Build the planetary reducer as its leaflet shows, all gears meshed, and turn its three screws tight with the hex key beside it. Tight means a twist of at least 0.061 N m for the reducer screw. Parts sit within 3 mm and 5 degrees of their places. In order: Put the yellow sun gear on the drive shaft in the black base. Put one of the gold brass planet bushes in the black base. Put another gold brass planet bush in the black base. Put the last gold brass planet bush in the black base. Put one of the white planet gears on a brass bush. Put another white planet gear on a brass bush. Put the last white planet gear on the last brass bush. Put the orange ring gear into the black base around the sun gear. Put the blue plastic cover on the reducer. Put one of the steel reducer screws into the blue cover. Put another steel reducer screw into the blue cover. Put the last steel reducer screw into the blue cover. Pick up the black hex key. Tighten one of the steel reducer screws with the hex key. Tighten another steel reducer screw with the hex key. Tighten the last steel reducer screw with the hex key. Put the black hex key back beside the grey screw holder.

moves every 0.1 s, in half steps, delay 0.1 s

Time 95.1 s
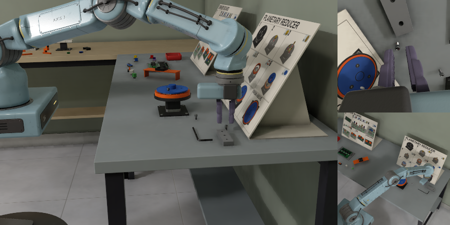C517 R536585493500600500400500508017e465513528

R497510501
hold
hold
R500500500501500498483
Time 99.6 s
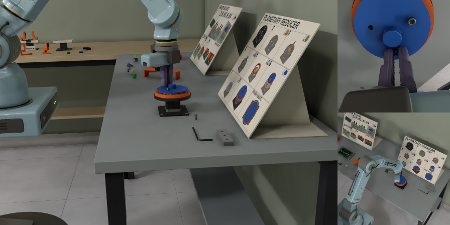C517 R498570544500600500411500454007e439465559

R502504497500586500515
R501502498500554500506
R500502500500520500500
hold
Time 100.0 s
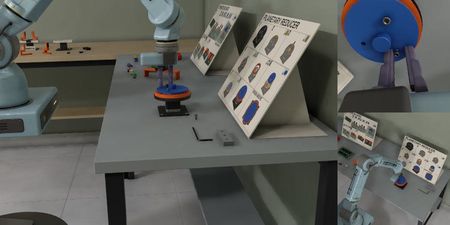C517 R498571544500600500400500494014e440466564

hold
R502498501
R504494500
R504484500
R501476498500496500504
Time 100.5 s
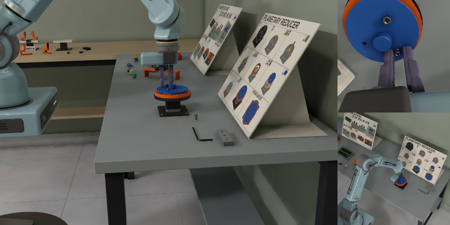C517 R499570544500600500400500494013e439466564

R502476497500478500500
R507484492500458500500
R514490481500436500500
R520494467500420500500
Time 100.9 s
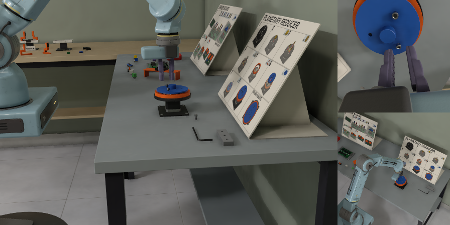C517 R500565542500600500404500472017e438464560

R530500455500416500500
R536506449500416500500
R536512445498414499500
R535516446498414499500
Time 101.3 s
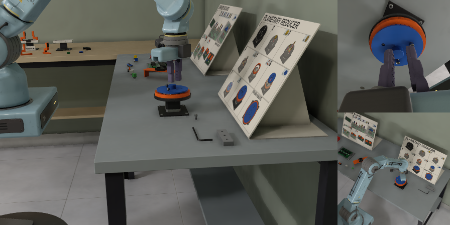C517 R507566532500600500441500420017e442468547

R532526451500414500500
R530536455500416500500
R523540465498424499500
R515538479498434499500
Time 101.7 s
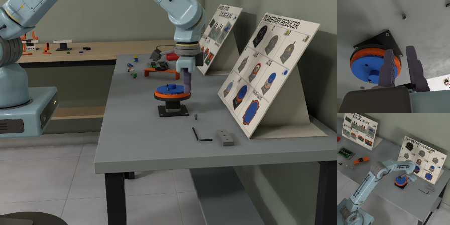C517 R513572522500600500500500400017e447477536

R506532490500452500500
R502522497500470500500
R502510501498484499500
hold
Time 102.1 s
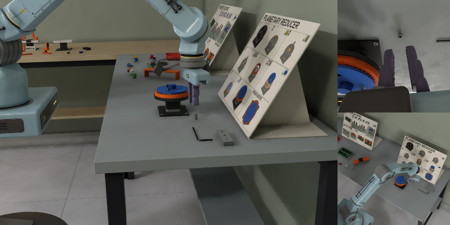C517 R515578520500600500532500405017e449480532

hold
hold
R506520494
R511536490
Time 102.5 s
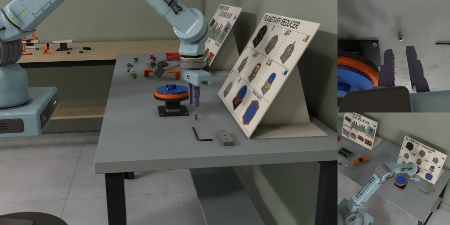C517 R515579520500600499533499406017e450481532

R507536492
R501522498
R501514498501500498500
R501510498
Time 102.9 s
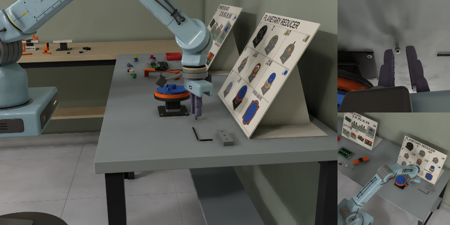C517 R516586518500600500533500406017e452485531

hold
hold
R500500500500500500483
hold
